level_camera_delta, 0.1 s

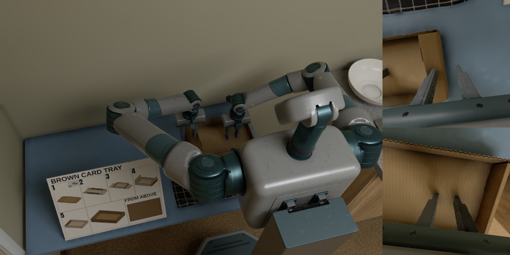R 256 1536 1030, 0 100 0, 97 0 24, 36. L 42 1462 975, 0 100 0, -97 0 -24, 43. Base. Camera 1550, 3 82 57, 100 -4 0

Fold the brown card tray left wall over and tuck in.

R501514499500500500499 L508514503500500500501 B500500500
